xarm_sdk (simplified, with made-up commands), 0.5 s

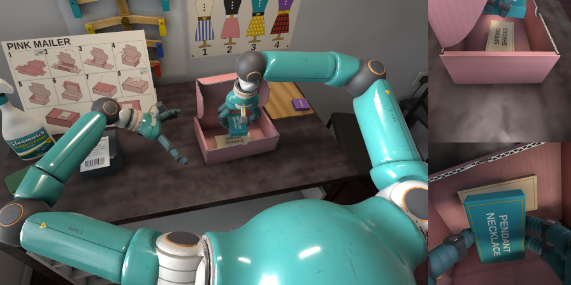R 485 12 94, 22 0 -98, 17 98 4, 50, tips 0 -34 145, 12 32 146, -12 34 146. L 483 180 68, 0 -81 -59, -100 0 1, 126, tips 0 101 127, 12 -101 129, -12 -101 130. Base. Camera -67 216 662, 64 -15 -75, -22 -98 1
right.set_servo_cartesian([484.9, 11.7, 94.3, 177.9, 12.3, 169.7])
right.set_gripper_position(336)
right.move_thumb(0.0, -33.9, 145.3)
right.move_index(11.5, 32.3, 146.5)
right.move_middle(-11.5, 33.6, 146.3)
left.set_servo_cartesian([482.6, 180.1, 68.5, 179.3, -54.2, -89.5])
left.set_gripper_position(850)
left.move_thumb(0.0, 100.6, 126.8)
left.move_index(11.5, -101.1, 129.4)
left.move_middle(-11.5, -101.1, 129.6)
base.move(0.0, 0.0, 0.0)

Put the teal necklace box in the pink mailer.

right.set_servo_cartesian([486.1, 13.9, 36.8, 177.6, 12.5, 169.7])
right.set_gripper_position(235)
right.move_thumb(0.0, -23.8, 143.3)
right.move_index(11.5, 24.6, 145.4)
right.move_middle(-11.5, 24.9, 144.7)
left.set_servo_cartesian([482.4, 179.7, 69.1, 179.4, -54.2, -89.5])
left.move_thumb(0.0, 100.7, 126.6)
left.move_index(11.5, -100.9, 129.7)
left.move_middle(-11.5, -101.4, 129.8)
base.move(-0.1, 0.0, 0.0)
